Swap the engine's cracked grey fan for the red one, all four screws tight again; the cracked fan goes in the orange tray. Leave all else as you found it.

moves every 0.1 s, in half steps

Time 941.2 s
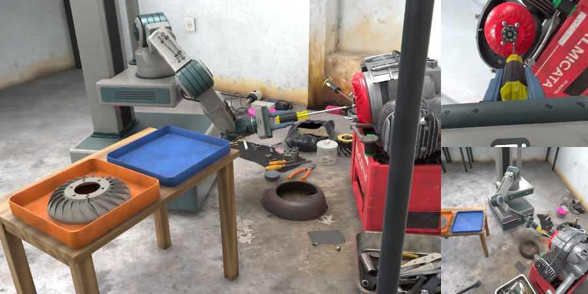C524 R556648644597481486505573432031e475593599

R501500498377526518500
R503498500377524518500
R501498498377524518500
R500500500375524517500e544474524
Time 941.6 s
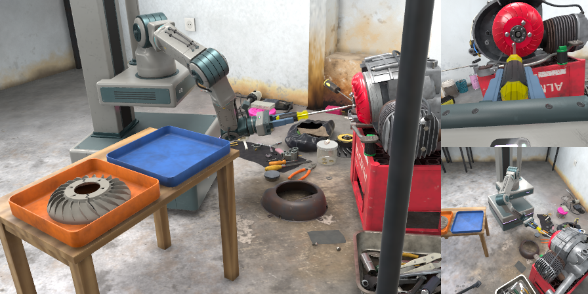C524 R556648644597481486485496401031e488586604

R502500501375526517500e520490513
R500500500382524518500e508496503
R503498500416516513500e501498498
R506498499454508507500
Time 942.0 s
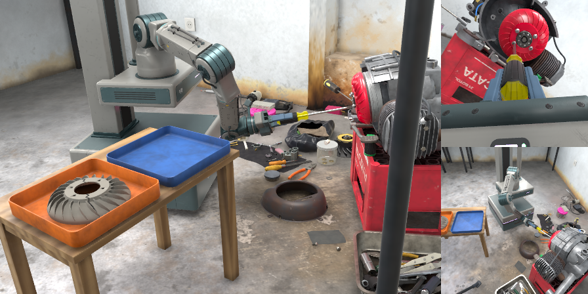C524 R557648644597482486477427435031e491584606

R506496499482504501500
R503502502
R505502504
R504502505
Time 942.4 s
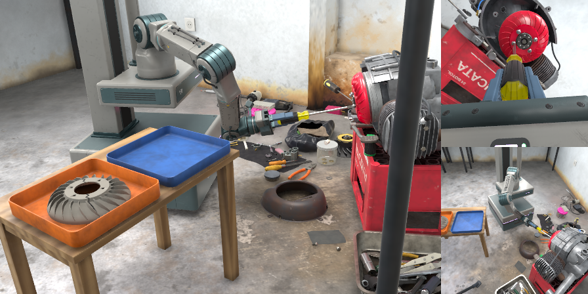C524 R557648644597481485476422442031e491584606

R504502505
R504502505
R504502505
hold
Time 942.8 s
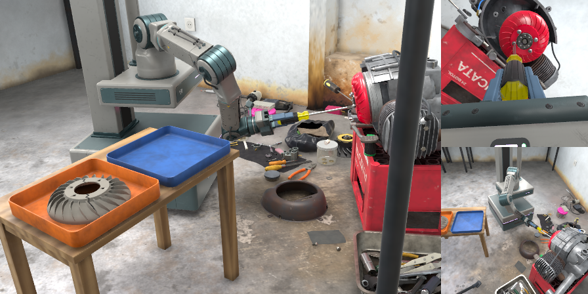C524 R557649645597481484475422442031e492585607

R506496499
R506494495
hold
hold
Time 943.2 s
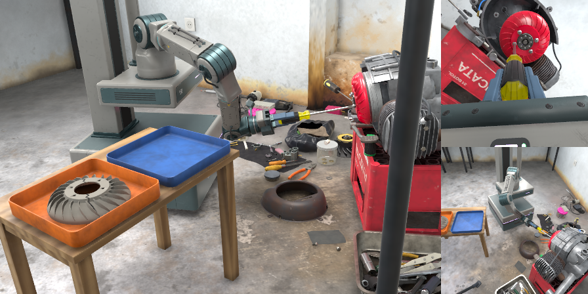C524 R558648644597481486477422442031e492584606

R503498500500500500500
hold
hold
R503500500543492493500
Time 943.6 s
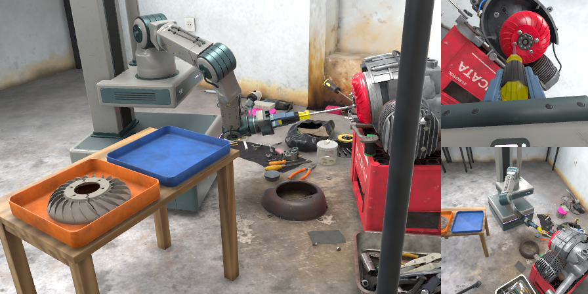C524 R558648644597482486477422442031e492584606

R503500500587484486500e449530471
R503500500612478483500
R502498501612478483500
R503498502612480483500
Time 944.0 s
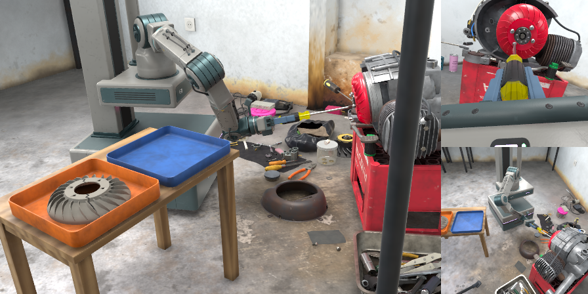C524 R558648644597482486482477404031e481590601

R503498502612480483500
R502498501612478483500e441538485
R503496500612478483500
R502496501612478483500
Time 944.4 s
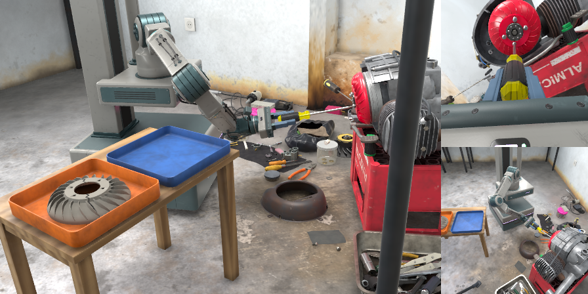C524 R558648645597482486495544410031e470597597

R502496501610478482500
R503496500610478482500
R503496500610478482500e474520498
R501496498610478482500e482516501
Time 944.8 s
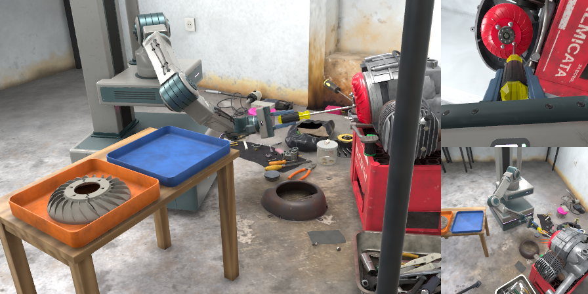C524 R558648645597482486514596477031e461603596

R501496498612480483500e497504500
R501494498612478483500e498502499
R501496498605480483500e509498502
R501496498568488487500
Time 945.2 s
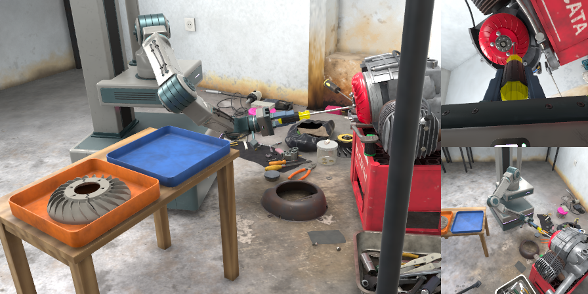C524 R558648645597483486522583552031e460603596

R500498500528496494500
R494500501505500496500
R487500500491502498500
R487502500452510503500
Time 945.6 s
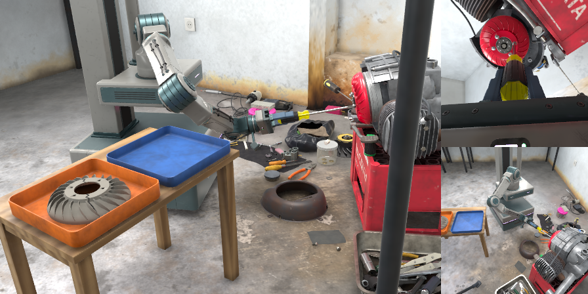C524 R557648645597482486523576561031e460603596

R494502501407518512500
R500502503382524518500e561460507
R502500501377524518500
R502500501375524517500
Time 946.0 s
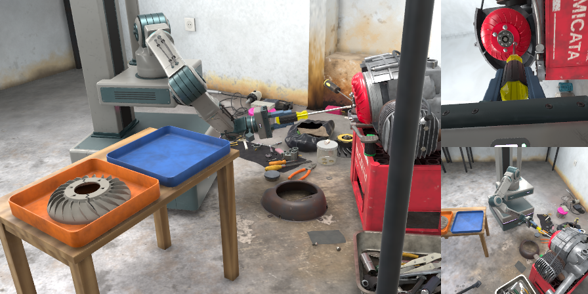C524 R556648645597481486518598492031e470597597

R503500500375524517500e550470514
R503502500375526517500
R503502500377526518500
R502500501377524518500
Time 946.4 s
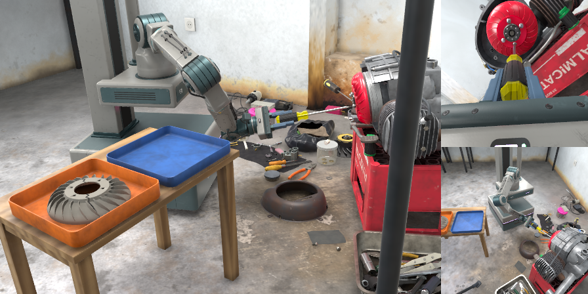C524 R557648645597481486499557418031e481590601

R502500501377524518500
R502500501375524517500e541478522
R502500501375524517500e523488516
R498500499375526517500e509494507
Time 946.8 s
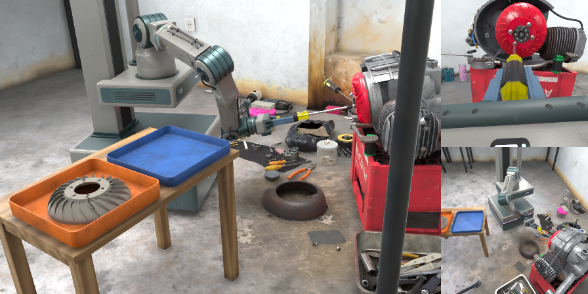C524 R557648645597481486481474405031e490585606

R500498500382524518500e503496502
R503500500415516512500e492506494
R506498499452508506500
R505498496
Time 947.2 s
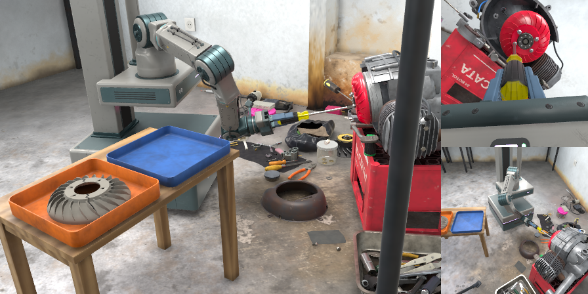C524 R557648645597481486477423440031e490585606

R502496497494502501500
R501496496
R501496496
R501496493
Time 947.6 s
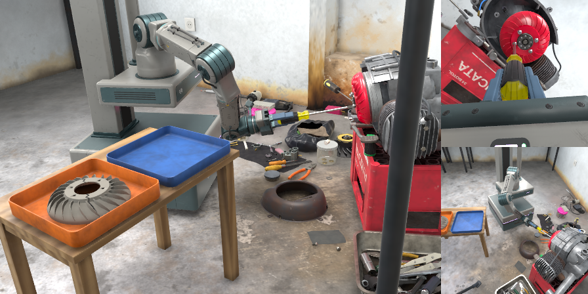C524 R557648644597482486477422442031e491584606

hold
R499496494
hold
R504498498
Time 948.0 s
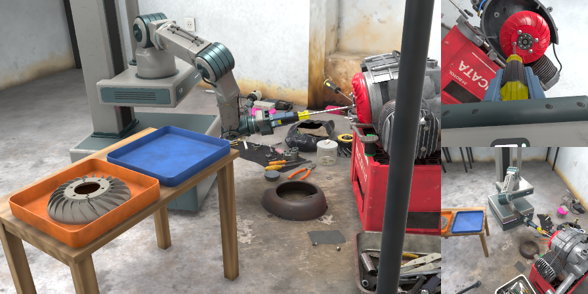C524 R557648644598482487478422442031e490583605

R508500503
hold
hold
hold
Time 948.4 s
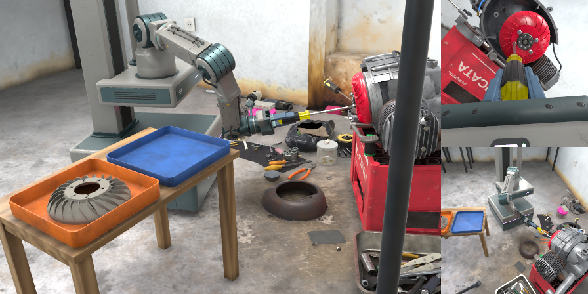C524 R558648644597482486477422442031e491584606

R503500500543492493500e472516484
R504500501587484486500
R504500501610480482500
R503498502612480483500
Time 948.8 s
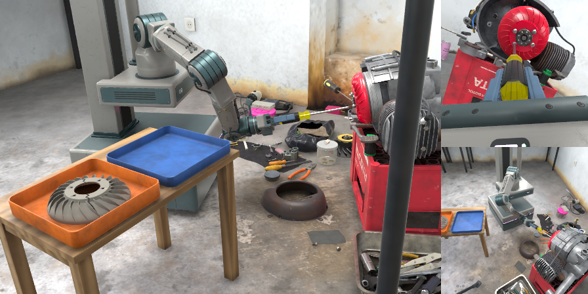C524 R558648644597482486478450416031e483589602

R502498501612480483500
R503498502612480483500e439540481
R503498502613480482500
R502496501612478483500
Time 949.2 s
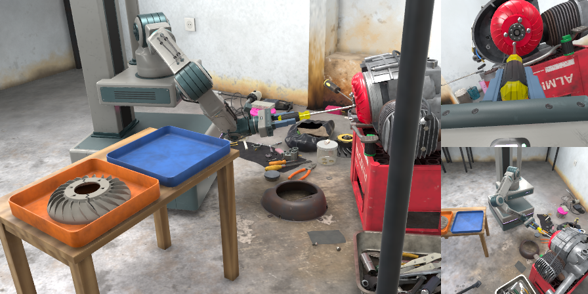C524 R558648645597482486493535407031e472596598

R503496500612478483500
R502496501612478483500
R502496501613480482500
R502496501612480483500e478520498
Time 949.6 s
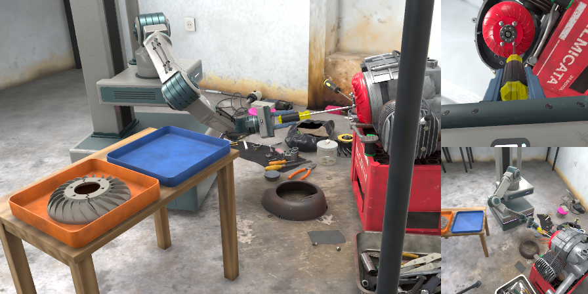C524 R558648645597482486510590459031e462603597

R503496500610480482500e500502500
R501496498610478482500e502500501
R502496497613478482500e497500500
R502496497605480483500e496504499
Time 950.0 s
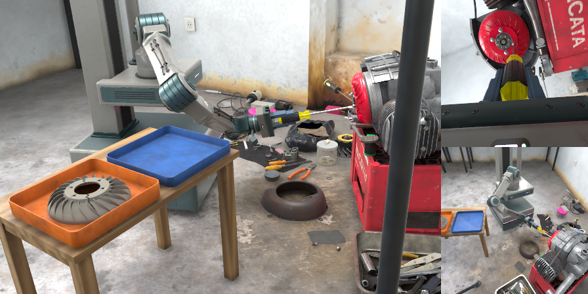C524 R558648645597482486521591536031e461603596

R501496498568488487500
R500496500528496494500
R494498501
R486500502491502498500
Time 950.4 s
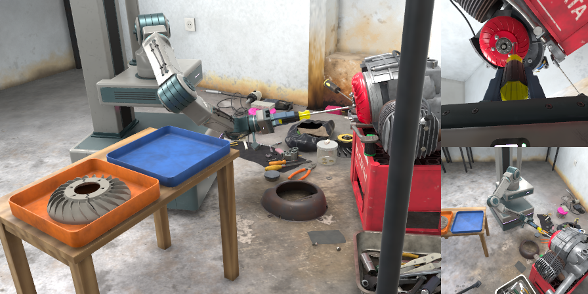C524 R558648645597483486522575562031e460603596

R487502500452510503500
R494500501407520512500
R500500500381524516500
R501500498377524518500
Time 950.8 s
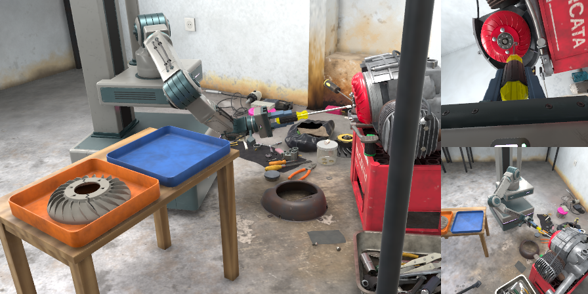C524 R556648645597481486521597513031e466600596

R502500497377524518500
R503500500377524518500
R501500498377526518500e552468515
R501500498375526517500
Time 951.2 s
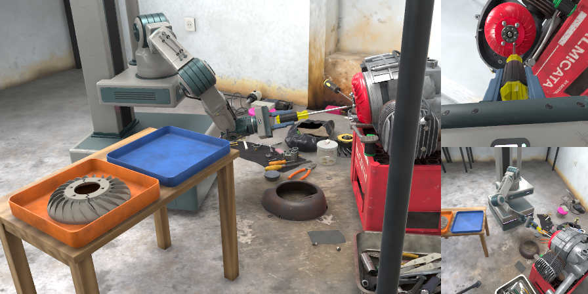C524 R557648644597481486504574433031e477592599

R501500498375524517500
R501500498377524518500
R501500498377524518500e557466531
R500500500377526518500e535480520
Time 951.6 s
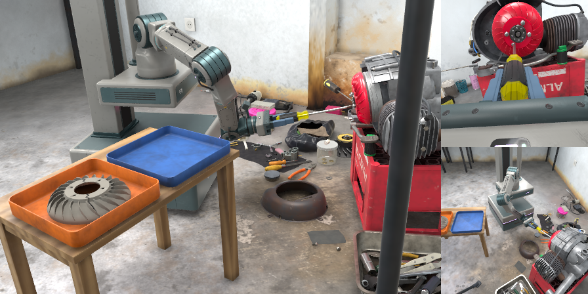C524 R557648644597481486485496401031e489585605

R500500500375526517500e512494507
R500500500382524518500e503500502
R504496498415516512500e495500496
R507498501452508506500e486506492
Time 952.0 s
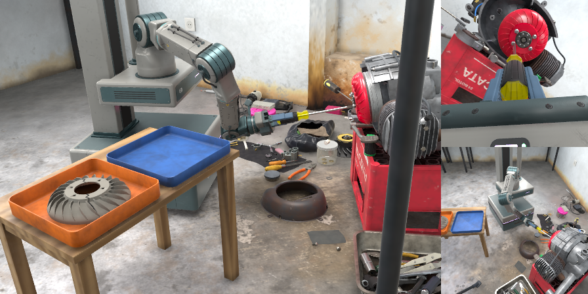C524 R557648644597481485476428435031e491584606

R506500502480504502500
hold
R505502504
R505502504
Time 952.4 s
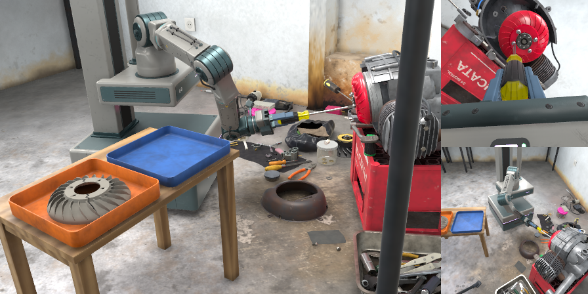C524 R557648644597481485476422443031e489585605

R504502505
hold
R504502505
R504502505502496501500
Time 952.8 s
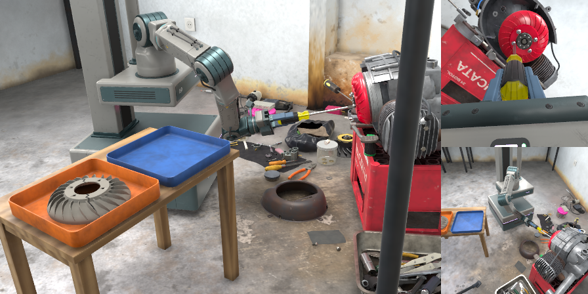C524 R557648645597481484475422443031e489586606

R507498501
R508494493
hold
hold
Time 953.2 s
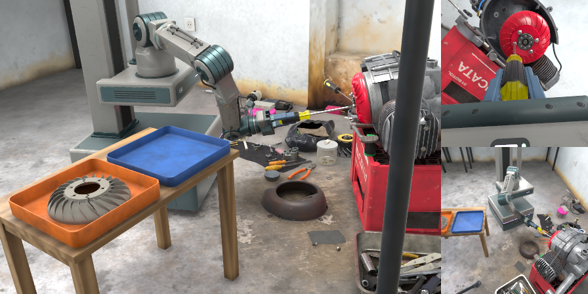C524 R558648644597481486477422442031e490585605

R503498500
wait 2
R503498500543492493500
R503498502587484486500e452530473
R503498502612480483500
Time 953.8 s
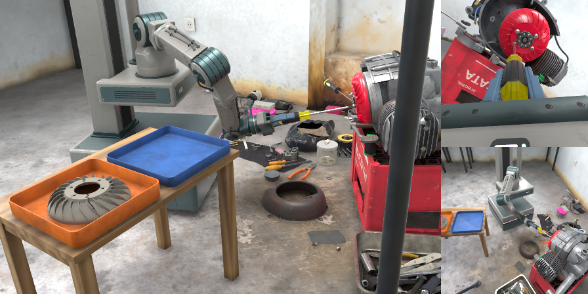C524 R558648644597482486478442422031e485587603

R503498502612480483500
R503498500612478483500
R503498500612478483500
R503498500613478482500e443540486
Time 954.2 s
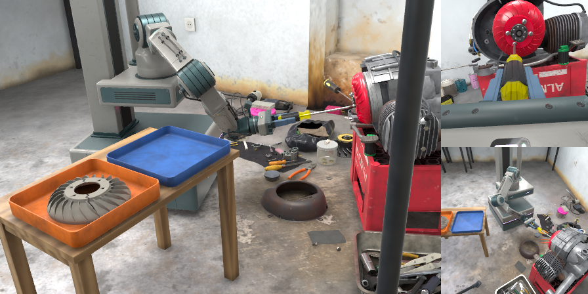C524 R558648644597482486489516402031e474594598

R502496501612480483500
R503496500610480482500
R503496500610480482500
R503496500613480482500e467528500
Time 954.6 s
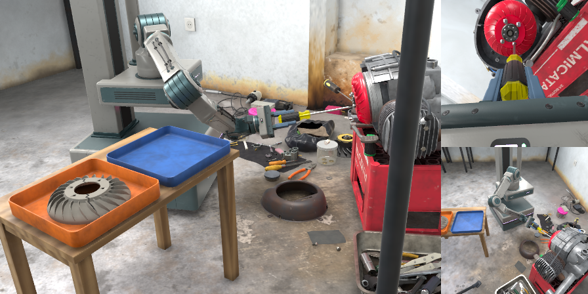C524 R558648645597482486506580441031e464602597

R501496498613478482500e480516500
R501496498613480482500e500502500
R501496498612480480500e494506501
R501496498610480482500e502502501
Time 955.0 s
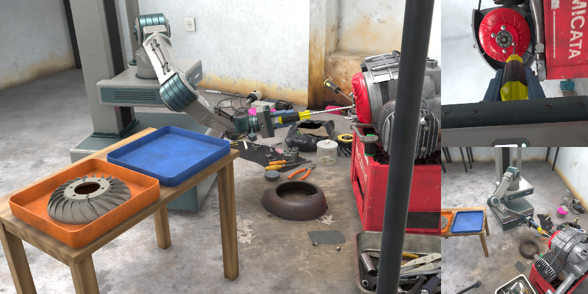C524 R558648645597483486519598507031e461603596

R502496497605480483500
R502498497568488487500e492508501
R501498498
R494498501505502496500
